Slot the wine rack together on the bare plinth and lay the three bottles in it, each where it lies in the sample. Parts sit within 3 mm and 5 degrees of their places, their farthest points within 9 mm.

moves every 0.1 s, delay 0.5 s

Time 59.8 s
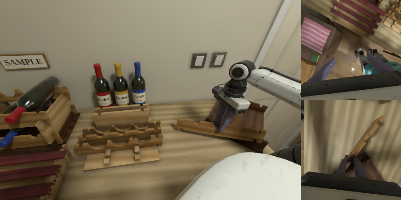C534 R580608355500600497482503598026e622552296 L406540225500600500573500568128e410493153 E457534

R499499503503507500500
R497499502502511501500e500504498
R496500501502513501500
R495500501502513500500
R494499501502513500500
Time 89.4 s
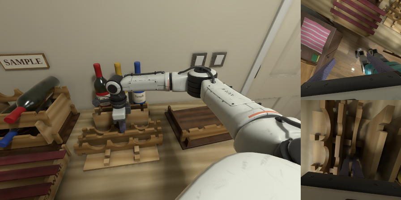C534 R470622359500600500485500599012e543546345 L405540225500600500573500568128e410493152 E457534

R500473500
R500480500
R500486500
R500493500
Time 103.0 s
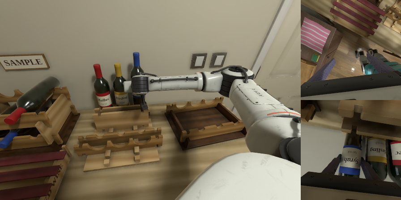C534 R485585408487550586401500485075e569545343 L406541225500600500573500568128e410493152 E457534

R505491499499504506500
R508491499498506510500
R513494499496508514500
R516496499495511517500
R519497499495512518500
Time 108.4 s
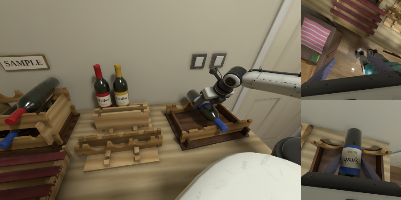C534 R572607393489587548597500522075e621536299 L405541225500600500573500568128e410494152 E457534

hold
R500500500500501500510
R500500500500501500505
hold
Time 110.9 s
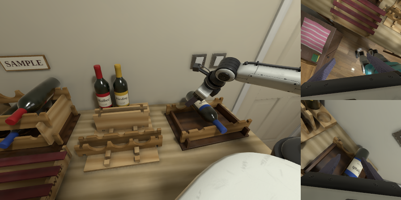C534 R555591390489580558565461566085e620535302 L405541225500600500573500568128e410494152 E457534

R460493492508480483500
R460494491508480482500
R459494492508481481500
R459494492508482481500
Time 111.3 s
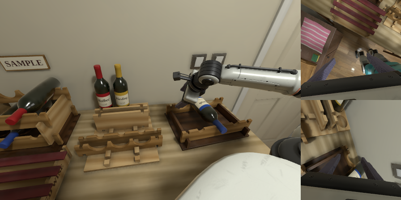C534 R537588386488576564529441575085e614536312 L405541225500600500573500568128e410494152 E457534

R460493492508482481500e460507527
R460493492508482481500
R460493493508482481500
R462497495508483480500
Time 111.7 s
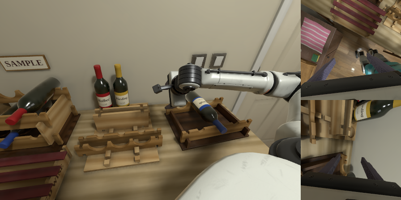C534 R520586382487571569488430570085e602541326 L405541225500600500573500568128e410494152 E457534

R464499499508483480500
R467501505508483479500
R470504509508484479500
R472506511508484479500
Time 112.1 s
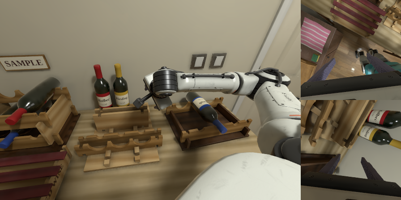C534 R504583379488566574454430555085e584544338 L405541225500600500573500568128e410494152 E457534

R472507513508484479500e477495504
R473507514508485479500
R474507514508486479500
R477507513507488482500
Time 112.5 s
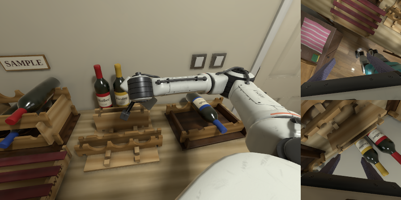C534 R486582378488560579420447528085e567546344 L405541225500600500573500568128e410494152 E457534

R482506511505490486500
R488505509504493491500
R494503506502496495500
R497502502
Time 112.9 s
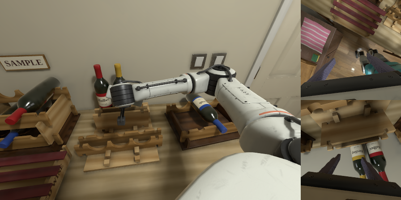C534 R473584384488555583403475502085e555544345 L405541225500600500573500568128e410494152 E457534

hold
R500500500500500500500
hold
R500500501
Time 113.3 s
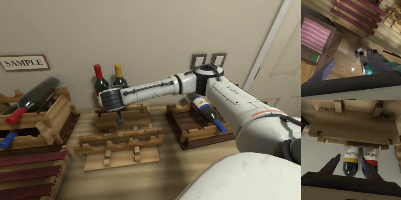C534 R465587389487550586401498486085e547544345 L405541225500600500573500568128e410494152 E457534

R500502503
R499504506
R499508512
R498511517
R497513520
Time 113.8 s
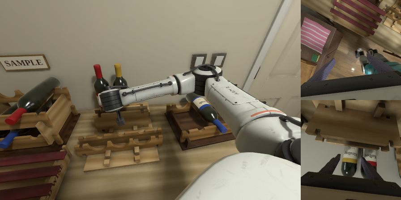C534 R465588390487550586401500485085e547544345 L405541225500600500573500568128e410494152 E457534

R496512521
R497511519
R498509516500500500500
R499506511
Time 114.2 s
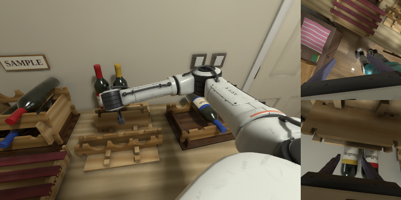C534 R464589393487550586401500485085e547545345 L405541225500600500573500568128e410494152 E457534

R499503506
hold
hold
R500500500500500500460
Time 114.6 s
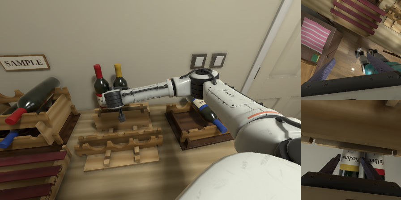C534 R463595402487550586401500485085e545547345 L405541225500600500573500568128e410494152 E457534

R500500500500500500460
R500500500500500500460
hold
hold
R500500500500500500490
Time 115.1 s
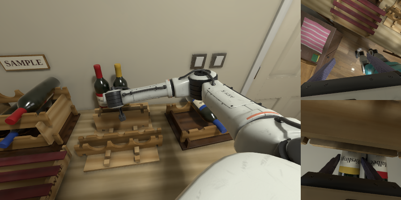C534 R462596405487550586401500485085e545548345 L405541225500600500573500568128e410494152 E457534

R500500500500500500490
R500500500500500500490
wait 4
R500501500
R500502500
hold
hold
R500499501
R501494501
R501487501
R500478501
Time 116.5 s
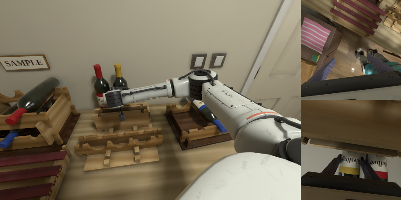C534 R462597405487550586401500485075e545548345 L405541225500600500573500568128e410494152 E457534

R500470500
R500469499
R500476498
R499484499
R499490499
hold
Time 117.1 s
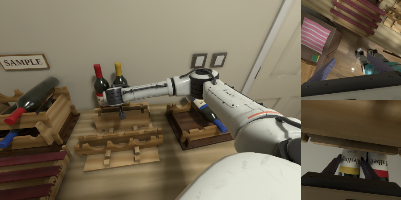C535 R463594405487551585401500485075e546546344 L406541224500600500573500568128e410493151 E457534

hold
hold
hold
hold
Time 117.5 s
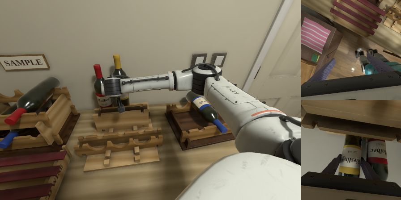C534 R463586405487551585401500485075e546543345 L406541225500600500573500568128e410493152 E457534

R501495498502500500500
hold
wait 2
R501494498500501501500
R502492498500501503500
